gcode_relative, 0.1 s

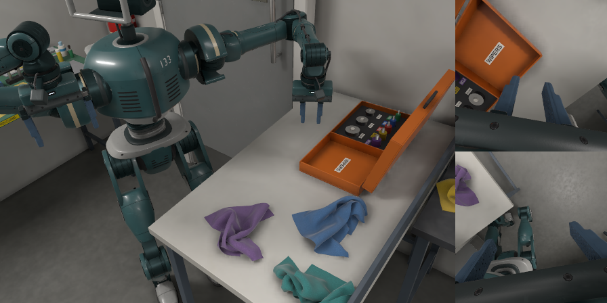R 299 -239 411, 0 0 -100, 0 -100 0, 110. L 323 415 203, -1 1 -100, -62 -78 0, 35. Base. Camera 1107 -211 879, -72 31 -62, 46 88 -9

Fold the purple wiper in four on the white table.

T2 G91 G1 X2.4 Y-9.7 Z1.7 A0.0 B0.0 C-3.5 S35.2
